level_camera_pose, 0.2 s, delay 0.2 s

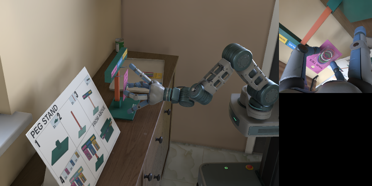R -34 764 1400, -98 -3 19, -19 -4 -98, 52, tips 0 -35 157, 114 0 146, 0 36 158, -113 0 147. Base. Camera 931, 1 49 87, 100 -2 0
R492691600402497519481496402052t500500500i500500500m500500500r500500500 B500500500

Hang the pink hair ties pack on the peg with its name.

R491691599402494519481500402037t500504499m500493498
